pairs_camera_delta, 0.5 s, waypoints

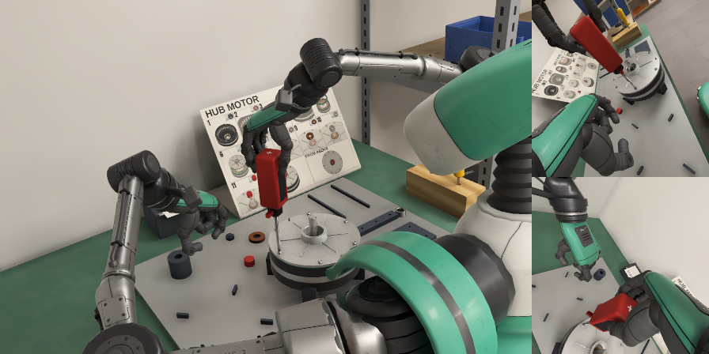R 6 -20 976, 9 87 49, -88 -15 44, 35, tips 15 21 124, 22 72 126, 4 72 125, -13 70 121, -28 83 110. L -106 124 972, 10 88 46, -62 42 -67, 16, tips 17 -25 106, 17 -69 108, 6 -44 74, -10 -40 66, -21 -39 60. Base. Camera 742, -9 -88 -46

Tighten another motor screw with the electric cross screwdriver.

R: position x=+1 y=+6 z=+4 rotation rx=-0.1 ry=+0.5 rz=-0.4 grip=-15 thumb thumb_x=+5 thumb_y=+42 thumb_z=-18 index index_x=-1 index_y=-25 index_z=-8 middle middle_x=+0 middle_y=-13 middle_z=-5 ring ring_x=+1 ring_y=-6 ring_z=-2 little little_x=+0 little_y=+0 little_z=+0 | L: position x=-1 y=+0 z=+1 grip=-1 thumb thumb_x=+0 thumb_y=+0 thumb_z=+0 index index_x=+0 index_y=+0 index_z=+0 middle middle_x=+0 middle_y=+0 middle_z=+0 ring ring_x=+0 ring_y=+0 ring_z=+0 little little_x=+0 little_y=+0 little_z=+0 | base forward=+0 left=+0 turn_left=+0.0
